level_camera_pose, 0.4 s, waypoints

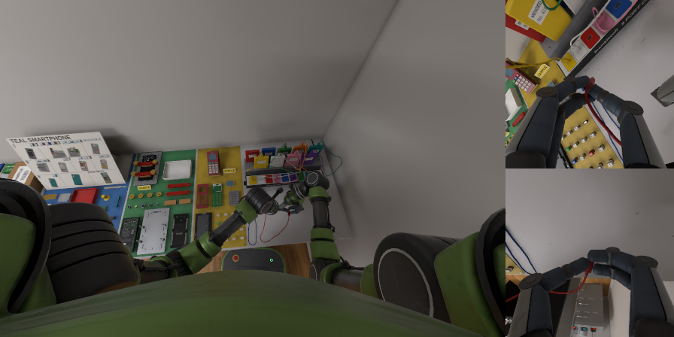R 175 895 240, -7 97 -24, 99 10 13, 1, tips 0 -9 129, 12 6 129, -12 11 131. L 54 827 295, -8 81 58, 69 46 -56, 0, tips 0 6 143, 12 -8 146, -12 3 141. Base. Head 3 62. Camera 953, 0 88 47, 100 0 0
R544724310493597476599510513001t500500500i500500500m500500500 L513707324492581558569546444000t500500500i500500500m500500500 B500500500 E500500

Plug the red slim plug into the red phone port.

R544725314492595470599510508000t500502499m500496498 L521710339491595528572526435000t500473484i500537474m500516489
